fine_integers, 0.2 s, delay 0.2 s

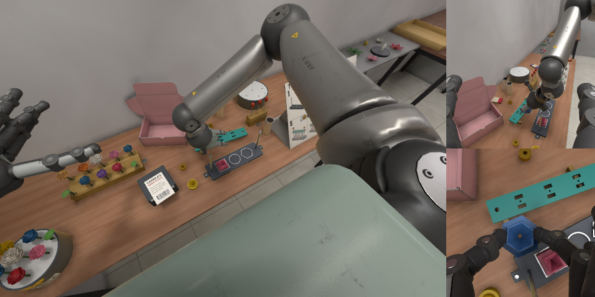R 537 -193 925, 47 -25 -84, -41 -91 5, 27, tips 0 -24 145, 23 82 144, 0 21 146, -23 82 144. L 432 107 1291, 42 -91 -8, -91 -41 -9, 126, tips 0 76 145, 23 -101 130, 0 -74 147, -23 -101 130. Base. Head -30 56. Camera 116 -34 1535, 48 -28 -83, -50 -87 0
53655,-19301,92511,28133,-5770,7980,2712,0,-2374,14468,2303,8178,14375,0,2109,14637,-2303,8178,14375,43232,10718,129120,15591,-11011,15302,12610,0,7553,14500,2303,-10128,13043,0,-7409,14652,-2303,-10128,13044,0,0,0,-5200,9836

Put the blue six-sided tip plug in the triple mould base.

48009,-27736,92424,28232,-5311,7968,1238,0,-1114,14072,2303,8142,14393,0,98,13909,-2303,8141,14394,43232,10672,129138,15600,-11028,15311,12610,0,7575,14485,2303,-10304,12875,0,-7410,14652,-2303,-10304,12875,3,-8,2,-5200,9836
